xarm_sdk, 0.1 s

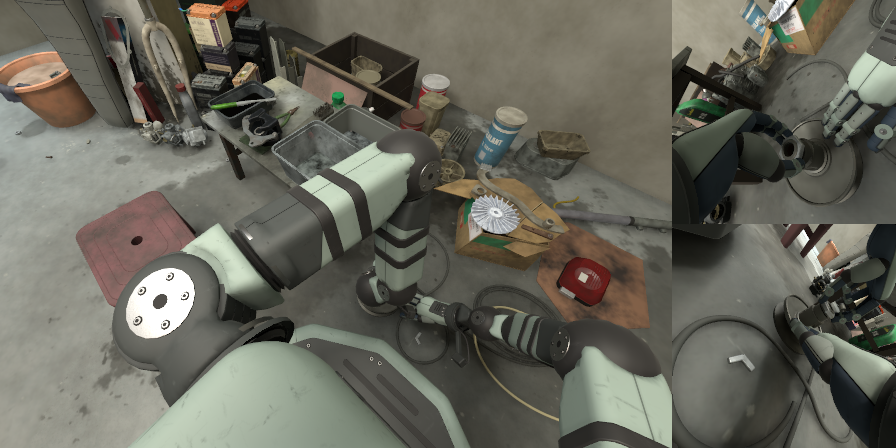R 422 35 14, 2 4 -100, -9 100 3, 26, tips 47 87 63, 22 121 81, 3 131 84, -15 122 82. L 403 161 87, -1 -1 -100, -94 -35 1, 30, tips 12 -19 104, 20 -62 105, 5 -60 105, -8 -34 52. Head 43 56. Camera 103 48 805, 41 38 -83, 68 -73 0
right.set_servo_cartesian([422.0, 35.2, 14.0, 178.1, 1.3, -175.1])
right.set_gripper_position(275)
right.move_thumb(46.7, 87.0, 62.8)
right.move_index(22.3, 120.8, 81.0)
right.move_middle(3.4, 130.5, 83.5)
right.move_ring(-14.9, 122.0, 81.8)
left.set_servo_cartesian([403.5, 161.5, 86.5, 179.6, -0.3, -69.8])
left.set_gripper_position(312)
left.move_thumb(12.4, -18.9, 104.1)
left.move_index(20.1, -61.7, 105.2)
left.move_middle(5.1, -60.5, 105.3)
left.move_ring(-8.3, -33.5, 52.2)
head.move(43.0, 56.0)

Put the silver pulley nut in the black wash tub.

right.set_servo_cartesian([419.2, 27.6, 0.1, 183.4, 0.3, -175.4])
right.set_gripper_position(116)
right.move_thumb(46.8, 86.9, 62.8)
right.move_index(22.4, 119.5, 82.7)
right.move_middle(0.7, 98.7, 106.3)
right.move_ring(-14.9, 121.2, 82.2)
left.set_servo_cartesian([402.7, 162.4, 85.0, 179.6, -0.2, -43.8])
left.set_gripper_position(155)
left.move_thumb(14.1, -28.0, 102.3)
left.move_index(19.0, -53.7, 104.5)
left.move_middle(5.2, -53.5, 103.3)
left.move_ring(-8.3, -33.6, 50.7)
